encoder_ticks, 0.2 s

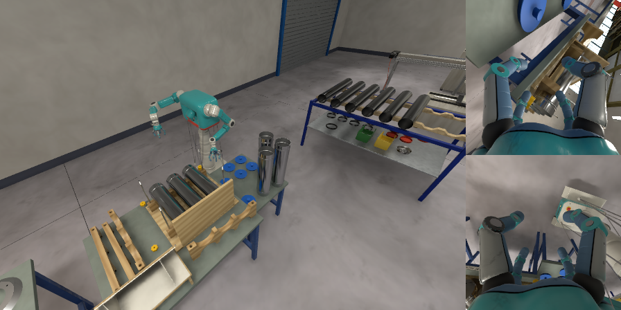R joints 68 39 -61 99 -103 96 99, 452 -137 345, 0 0 -100, -87 49 0, 79, tips 0 -46 123, 47 0 123, 0 46 123, -47 0 123. L joints -49 -1 -11 123 -75 -49 -15, 177 435 186, 50 77 -40, -76 61 23, 73, tips 0 45 124, 40 0 123, 0 -41 123, -40 0 123. Torso joints 431. Base. Camera 987 1697 1464, -49 -59 -64, -74 67 -4
2822,2495,1359,3180,871,3140,3175,79,0,-46,123,47,0,123,0,46,123,-47,0,123,1490,2032,1926,3446,1195,1492,1882,73,0,45,124,40,0,123,0,-41,123,-40,0,123,431,0,0,2048

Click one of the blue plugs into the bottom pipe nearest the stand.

2822,2495,1359,3180,871,3140,3176,79,0,-47,123,47,0,123,0,46,123,-47,0,123,1409,2082,1922,3448,1282,1567,1930,75,0,44,123,45,0,123,0,-45,123,-44,0,123,431,0,0,2048
